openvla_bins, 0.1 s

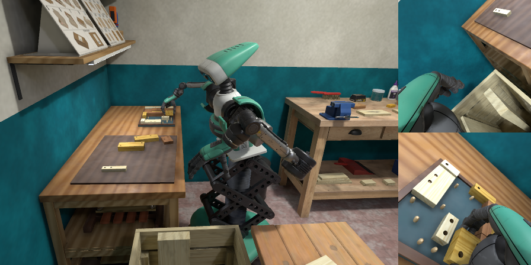R -221 -148 1892, -2 92 38, -100 2 -8, 50, tips 15 13 125, 24 78 125, 6 78 125, -10 43 56, -22 41 51. L 35 137 851, -4 92 38, 100 7 -6, 96, tips 15 12 123, 21 -106 124, 4 -106 125, -13 -107 122, -28 -104 102. Base. Camera 649, 3 -92 -38

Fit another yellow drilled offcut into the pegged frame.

128 130 129 128 128 128 93 128 128 128 128 128 128 128 128 128 128 128 128 128 128 128 128 128 128 128 128 128 255 128 128 128 128 128 128 128 128 128 128 128 128 128 128 128 128 128 128
